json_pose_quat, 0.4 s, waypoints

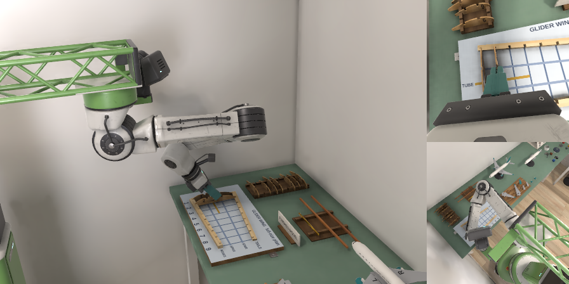R 652 159 48, 61 0 -79, 0 -100 0, 2. Base. Camera 282 -1172 841, 25 89 -39, 96 -29 -5
{"arm": {"position": [0.652, 0.159, 0.048], "rotation": [0.000, 0.947, -0.001, 0.320], "gripper": 0.002}, "base": [0.000, 0.000, 0.000]}

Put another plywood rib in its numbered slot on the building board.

{"arm": {"position": [0.653, 0.158, 0.043], "rotation": [0.001, 0.948, 0.002, 0.320], "gripper": 0.000}, "base": [0.001, 0.000, 0.000]}
